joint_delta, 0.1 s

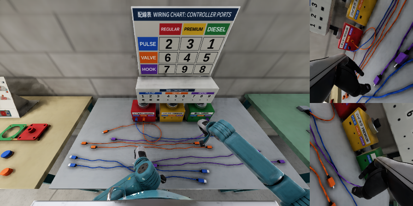R joints 9 38 -27 117 9 -77 18, 422 -293 96, 0 -34 -94, 97 22 -8, 16, tips 16 25 125, 15 69 125, 7 43 74. L joints 3 10 -61 113 -41 -104 46, 282 98 62, -3 42 -91, -100 -7 0, 16, tips 16 -25 124, 15 -69 125, 7 -44 74. Torso joints 405. Base. Head 0 46. Camera 119 0 662, 69 0 -72, 0 -100 0

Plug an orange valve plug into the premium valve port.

R465439466501342464586501t501501500i500500500m500500500 L500500500500500500500499t501499500i500500500m500501500
